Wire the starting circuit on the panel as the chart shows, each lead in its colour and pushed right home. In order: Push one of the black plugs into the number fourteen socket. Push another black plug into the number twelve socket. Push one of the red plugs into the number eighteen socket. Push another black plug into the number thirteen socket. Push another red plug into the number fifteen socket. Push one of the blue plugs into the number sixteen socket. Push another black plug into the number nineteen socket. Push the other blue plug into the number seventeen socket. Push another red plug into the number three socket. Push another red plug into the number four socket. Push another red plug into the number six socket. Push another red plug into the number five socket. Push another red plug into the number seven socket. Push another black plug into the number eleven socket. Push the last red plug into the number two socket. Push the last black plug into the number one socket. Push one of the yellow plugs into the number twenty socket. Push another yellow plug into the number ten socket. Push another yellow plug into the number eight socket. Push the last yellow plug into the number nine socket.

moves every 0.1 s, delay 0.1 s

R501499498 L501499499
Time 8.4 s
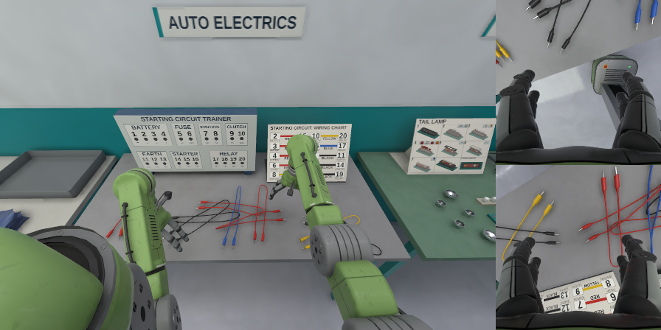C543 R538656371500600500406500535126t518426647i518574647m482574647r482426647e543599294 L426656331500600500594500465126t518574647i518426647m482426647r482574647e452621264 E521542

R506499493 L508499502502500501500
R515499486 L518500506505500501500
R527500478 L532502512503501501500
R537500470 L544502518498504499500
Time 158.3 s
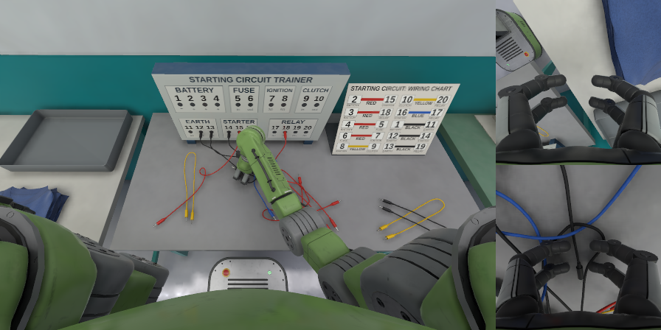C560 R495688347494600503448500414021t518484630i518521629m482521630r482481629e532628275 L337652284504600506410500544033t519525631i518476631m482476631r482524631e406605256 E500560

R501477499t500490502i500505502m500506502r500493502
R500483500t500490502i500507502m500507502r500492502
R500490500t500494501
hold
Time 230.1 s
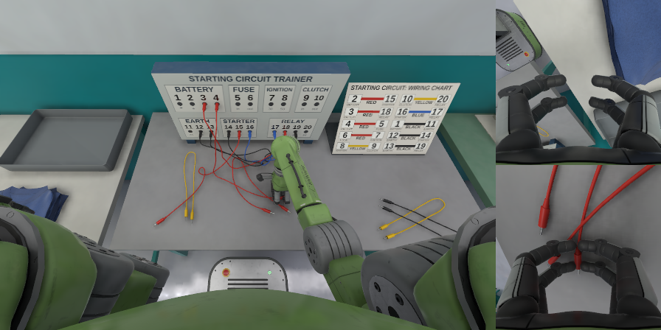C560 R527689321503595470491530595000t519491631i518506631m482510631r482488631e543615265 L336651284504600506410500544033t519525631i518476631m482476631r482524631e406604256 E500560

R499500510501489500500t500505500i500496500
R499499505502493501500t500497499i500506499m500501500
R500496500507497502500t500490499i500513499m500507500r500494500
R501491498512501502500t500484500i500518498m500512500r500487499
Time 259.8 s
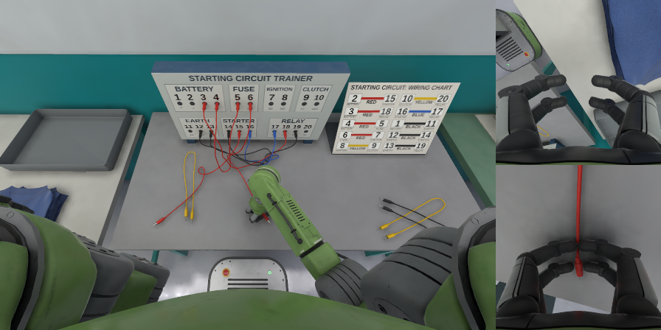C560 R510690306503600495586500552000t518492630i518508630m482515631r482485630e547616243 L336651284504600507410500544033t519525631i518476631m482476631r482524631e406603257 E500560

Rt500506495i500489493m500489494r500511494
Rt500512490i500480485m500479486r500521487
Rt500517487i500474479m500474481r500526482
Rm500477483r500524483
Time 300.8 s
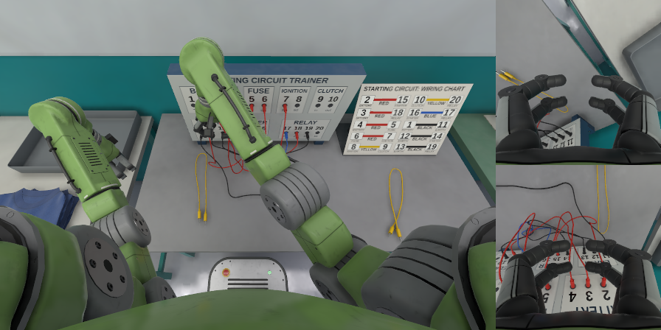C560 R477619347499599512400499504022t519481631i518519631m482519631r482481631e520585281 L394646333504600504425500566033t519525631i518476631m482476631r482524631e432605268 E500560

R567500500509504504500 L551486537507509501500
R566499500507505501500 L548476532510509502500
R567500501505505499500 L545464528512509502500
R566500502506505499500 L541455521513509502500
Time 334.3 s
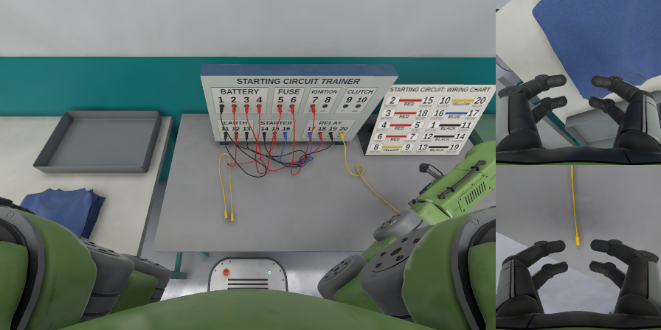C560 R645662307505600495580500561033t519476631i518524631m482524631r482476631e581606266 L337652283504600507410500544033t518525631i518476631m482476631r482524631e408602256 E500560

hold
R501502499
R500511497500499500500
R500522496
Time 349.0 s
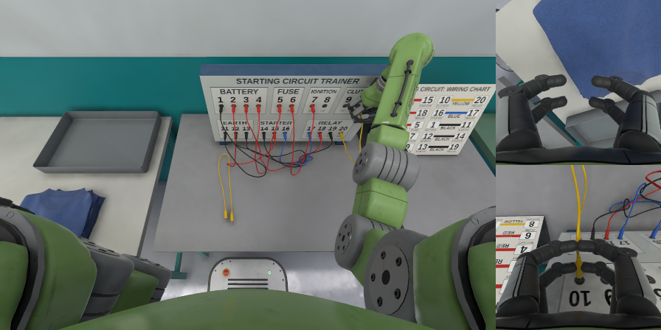C560 R596633375500600509400500498000t519493631i518505630m482510629r482490629e569592300 L336652283503600507410500544033t518525631i518476631m482476631r482524631e407602256 E500560

R500496510
R500497511
R500498511
hold
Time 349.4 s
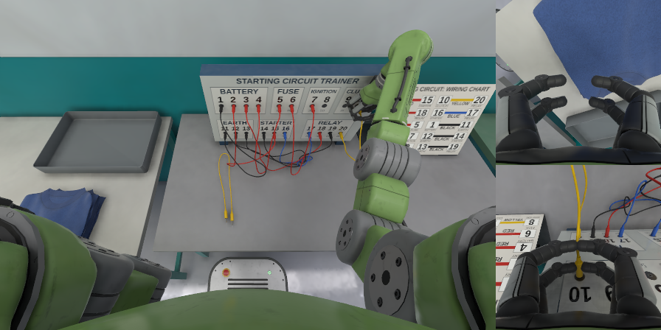C560 R596633378500600509400500498000t519493631i518505630m482511630r482490630e570591303 L336652283503600507410500544033t518525631i518476631m482476631r482524631e407602256 E500560

R500498506i500473477
hold
hold
hold
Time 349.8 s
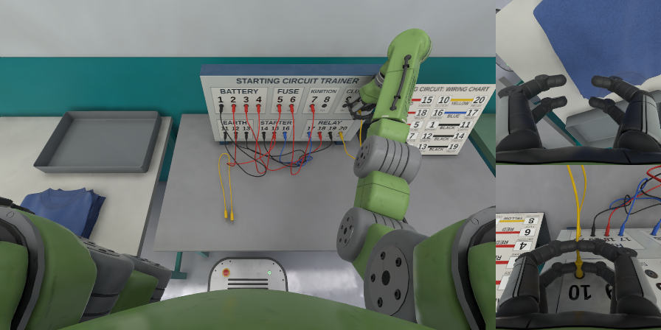C560 R596633379500600509400500498000t519493631i518505630m482511630r482490630e570590304 L336652284503600507410500544033t518525631i518476631m482476631r482524631e407602257 E500560

hold
hold
R500498503t500516487i500477481m500476483r500523483
R500498501t500506494i500490492m500488493r500512493
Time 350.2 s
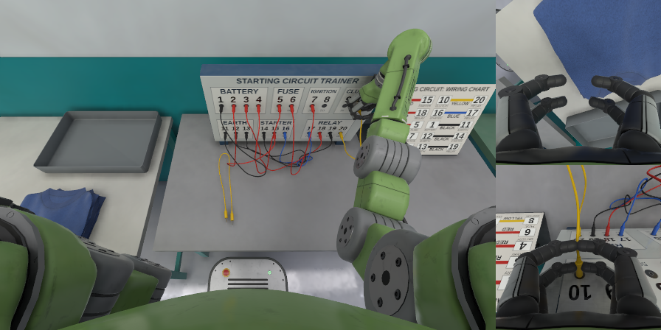C560 R596633379500600509400500498000t519493631i518505630m482511630r482490630e570590304 L336652284503600507410500544033t518525631i518476631m482476631r482524631e407602257 E500560

R500499500t500495499i500506499m500501499r500498499
R500498498t500492500i500511500m500505501r500494501
R500492492t500491501i500512501m500506501r500493501
R501486482t500494501i500508501m500506501r500494501
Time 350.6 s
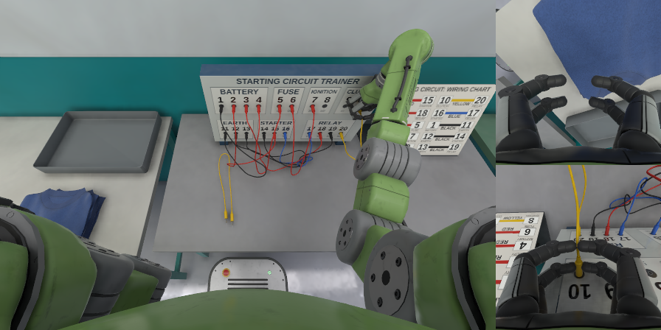C560 R596632377500600509400500499004t519489630i518509629m482512630r482488630e570591302 L336652283503600507410500544033t518525631i518476631m482476631r482524631e407602256 E500560

R501480469500502500500t500498500m500502500r500498500
R500478458500505500500
R495481448502512500500t500501500r500501500
R487487447504519499500i500499500m500499500
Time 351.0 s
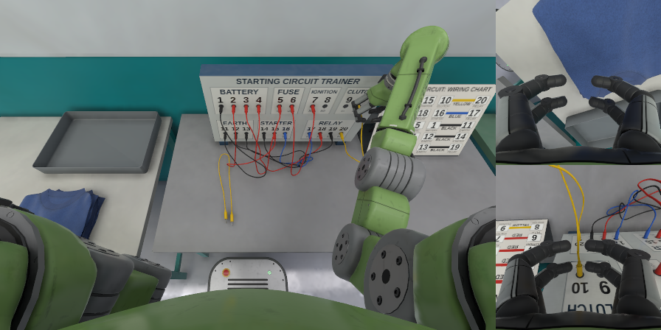C560 R596625366501599510400501502017t519483631i518517630m482517631r482483630e568590293 L336652282503600507410500544033t518525631i518476631m482476631r482524631e407602255 E500560

R468492463506525500500
R451495486506528501500t500497500i500503500m500503500r500497500
R441498504503530503500t500492500i500509500m500508500r500492500
R440499512501532505500t500492500i500508500m500508500
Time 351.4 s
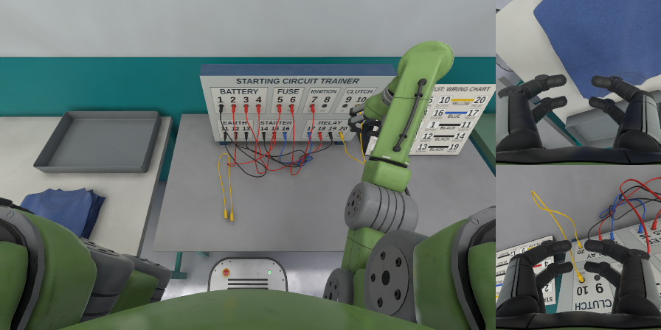C560 R584621353506598519406500533017t519483631i518516630m482517631r482483631e558594277 L336652283503600507410500544033t518525631i518476631m482476631r482524631e407602256 E500560

R439500510501534506500
R440502501503535507500
R442503486507535508500
R446505474510536509500
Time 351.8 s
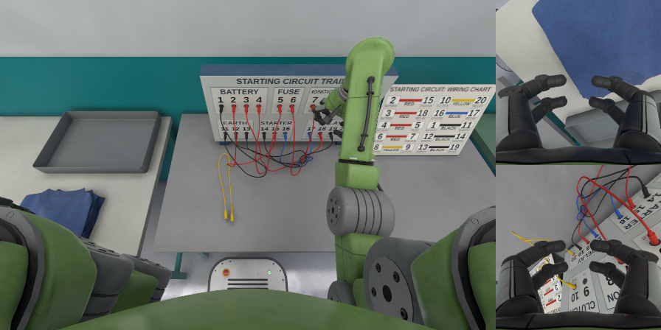C560 R560621355508598518431493572033t519476631i518524630m482524631r482476631e550595275 L336652283503600506410500544033t518525631i518476631m482476631r482524631e407602255 E500560

R449510468510536511500
R452516468507536512500
R455523470500536512500
R457528472494536512500
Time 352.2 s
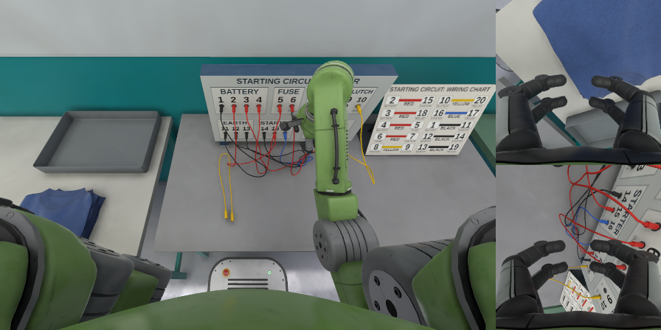C560 R539625345507596527476475594033t519475631i518524630m482524631r482476631e544604263 L336652283503600507410500544033t518525631i518476631m482476631r482524631e407602256 E500560

R459531474491535511500
R459533474490536510500
R458534472490536508500
R458534471491536506500
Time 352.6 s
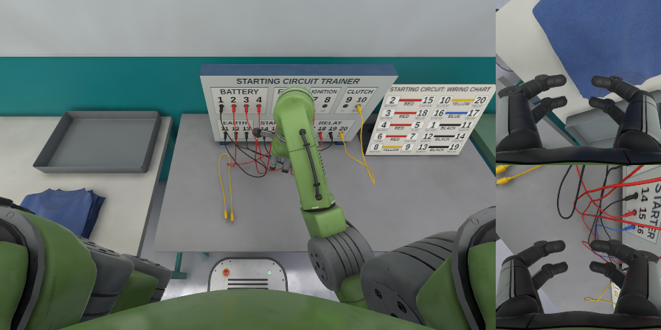C560 R521637334504599515529485595033t519475631i518524630m482524631r482476631e542606258 L336652283503600506410500544033t518525631i518476631m482476631r482524631e407602255 E500560

R458534472490535502500
R458535472489534500500
R459537474492533500500
R462540475496531500500
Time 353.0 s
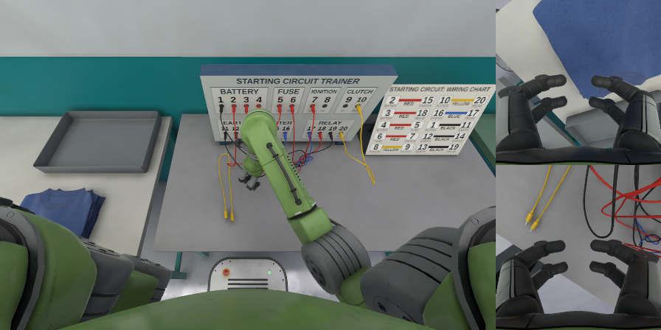C560 R503651322504600499571498570033t519475631i518524630m482524631r482476631e539605258 L336652283503600507410500544033t518525631i518476631m482476631r482524631e407602256 E500560

R466543477498529501500
R470545479500526501500
R475541482501521501500
R479535485501515501500
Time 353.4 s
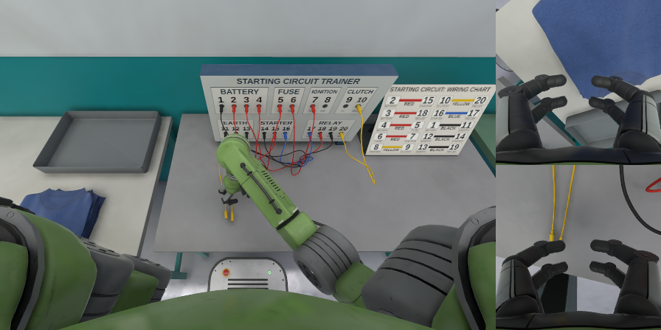C560 R489669313504600493593499536033t519475631i518524630m482524631r482476631e536608257 L337652283503600507410500544033t518525631i518476631m482476631r482524631e407602255 E500560

R485524490501508502500
R490516493
R495507496
hold
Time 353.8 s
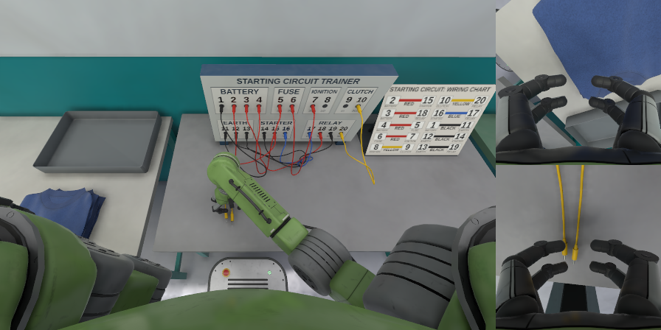C560 R482680308502600493597500523033t519475631i518524630m482524631r482476631e534612257 L337652283503600507410500544033t518525631i518476631m482476631r482524631e407602256 E500560

hold
hold
Re499517501
hold
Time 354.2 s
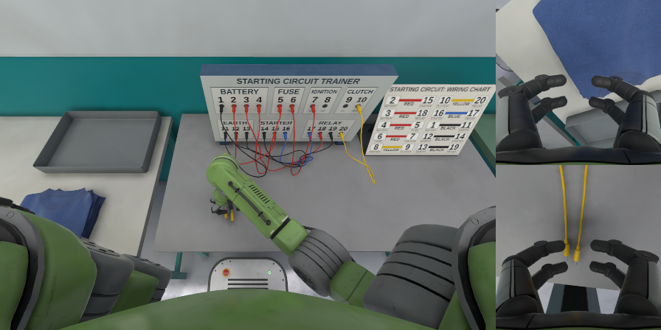C560 R481681308501600493597500523033t519475631i518524630m482524631r482476631e534612257 L337652283503600507410500544033t518525631i518476631m482476631r482524631e407602256 E500560

hold
R502506495500501508500t500505500i500497500m500497500r500503500
R503513490500500517500t500507500i500495500m500495500r500505500
R504517487500500521500m500495500
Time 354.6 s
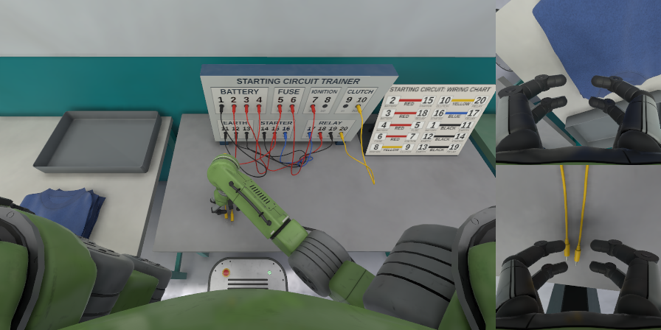C560 R481681307498600493597504522032t519476631i518524630m482524631r482476631e536614255 L337652283503600507410500544033t518525631i518476631m482476631r482524631e407602255 E500560

R503515489500500521500i500495500m500495500r500505500
R502513493501500514500i500495500m500495500r500505500
R501511497t500502500i500495500m500495500r500505500
R500508499t500502500i500495500m500495500r500505500
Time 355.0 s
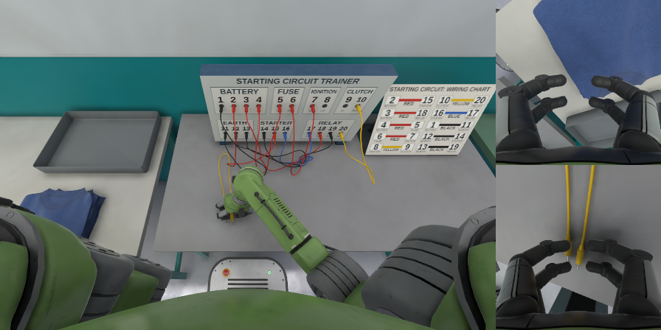C560 R481688304472596493593529522020t519482631i518518630m482518631r482482631e544619247 L336652283503600507410500544033t518525631i518476631m482476631r482524631e407602256 E500560

R501506500t500503500i500495500m500495500r500505500
R504503500t500504500i500495500m500495500r500505500
R507501500500501500500t500504500i500495500m500495500r500505500
R512500500500502500500t500504500i500495500m500495500r500505500
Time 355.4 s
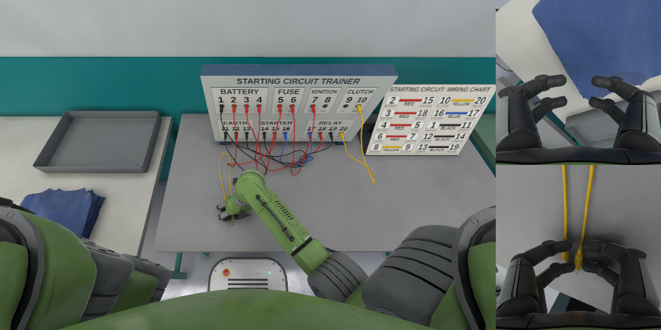C560 R482690304472596493593529523011t519485631i518512630m482512631r482488631e545620246 L337652283503600507410500544033t518525631i518476631m482476631r482524631e407602256 E500560

R517500500500503500500t500504500i500495500m500500499r500500499
R518500501t500504499i500495500m500501499r500500499
R516501501500499500500t500505499
R511500502500497500500t500504500
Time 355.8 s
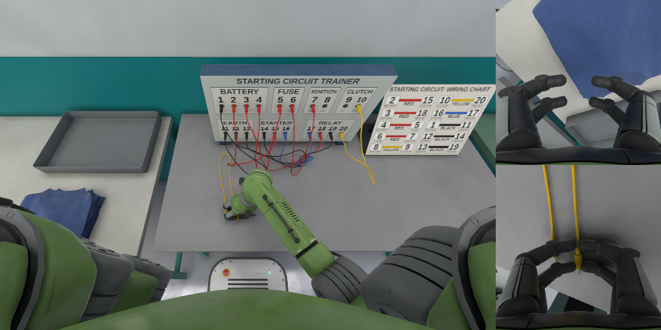C560 R487690304471596494594529520000t519491631i518506631m482511630r482489631e547619244 L337652283503600507410500544033t518525631i518476631m482476631r482524631e407602256 E500560

R507499501500497499500t500496500i500507500m500501500r500499500
R503496500502499493500t500490500i500512499m500507500r500493500
R500491500503500487500t500484500i500517499m500512500r500488500
R496486504501500480500t500487501i500514500m500512500r500488500
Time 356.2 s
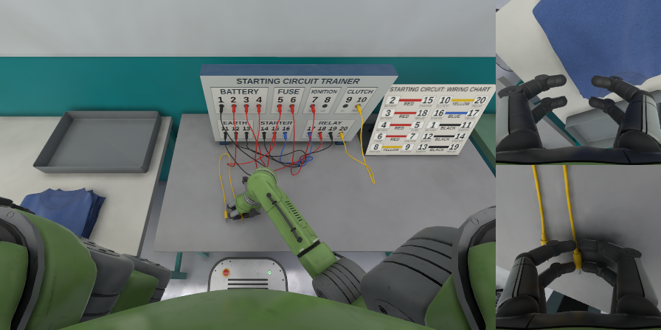C560 R490690305475597494594526523007t519488631i518511631m482513630r482487630e547619244 L336652283503600507410500544033t518525631i518476631m482476631r482524631e407602256 E500560

R494483508498500477500
R495485507498500484500t500497500r500497500
R499491503r500499500
Rt500500499e498514502
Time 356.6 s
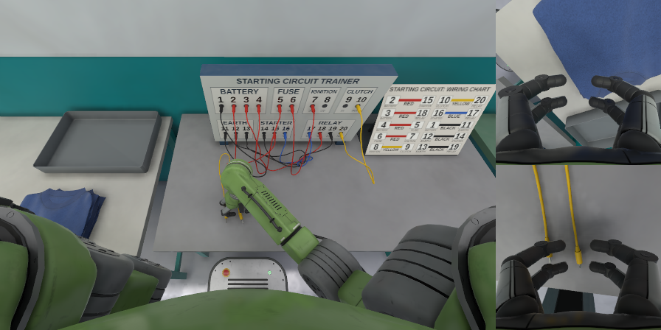C560 R489684307501600494597501523033t519475632i518524631m482524630r482476631e539615253 L337652283503600507410500544033t518525631i518476631m482476631r482524631e407602256 E500560

R502499499500500500500
hold
hold
R500506498499497500500t500503500i500497500m500497500r500503500
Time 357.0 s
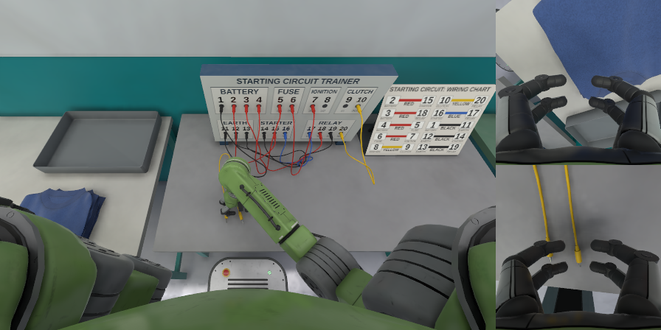C560 R489683308501600494597500523033t519475631i518524631m482525630r482476631e538615253 L337652283503600507410500544033t518525631i518476631m482476631r482524631e407602256 E500560

R500512498499494500500t500505500i500495500m500495500r500505500
R500515498500493500500t500505500i500495500
R499514498500494500500i500496500m500496500r500504500
R500512498500496500500t500500499i500497499m500497499r500503499
